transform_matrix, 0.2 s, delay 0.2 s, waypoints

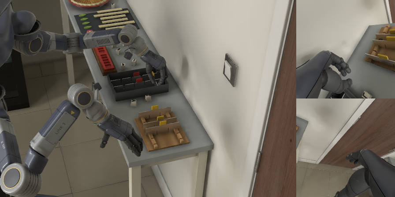R 517 -238 245, 0 0 -100, 100 0 0, 96, tips 15 -12 123, 21 106 124, 4 106 125, -13 107 122, -28 104 102. L 589 312 113, 8 -3 -100, -98 17 -9, 12, tips 15 -34 125, 23 -61 126, 7 -60 125, -10 -40 66, -22 -39 60. Base. Camera 706 -1378 1350, -7 78 -62, 99 10 1
right matrix: 0.000 1.000 -0.002 0.517 1.000 0.000 0.000 -0.238 0.000 -0.002 -1.000 0.245; gripper: 0.096; thumb: 0.015 -0.012 0.123; index: 0.021 0.106 0.124; middle: 0.004 0.106 0.125; ring: -0.013 0.107 0.122; little: -0.028 0.104 0.102
left matrix: -0.169 -0.982 0.085 0.589 -0.986 0.167 -0.030 0.312 0.016 -0.089 -0.996 0.113; gripper: 0.012; thumb: 0.015 -0.034 0.125; index: 0.023 -0.061 0.126; middle: 0.007 -0.060 0.125; ring: -0.010 -0.040 0.066; little: -0.022 -0.039 0.060
base: 0.000 0.000 0.000

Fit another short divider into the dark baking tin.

right matrix: 0.000 1.000 -0.001 0.517 1.000 0.000 0.001 -0.239 0.001 -0.001 -1.000 0.245
left matrix: -0.583 -0.809 0.075 0.609 -0.813 0.579 -0.068 0.214 0.012 -0.101 -0.995 0.113; gripper: 0.011; thumb: 0.014 -0.034 0.125; index: 0.023 -0.060 0.126; little: -0.021 -0.039 0.059
